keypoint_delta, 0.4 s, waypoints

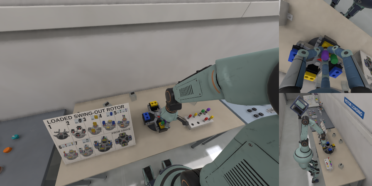R 166 550 266, 3 100 -1, -96 3 -26, 11, tips 0 -14 146, 12 7 146, -11 6 146. Base. Camera 683, 0 73 69, 100 0 0

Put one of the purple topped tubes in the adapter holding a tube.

R500500500496499499504499501t500499500i501500500m499501500 B500501500
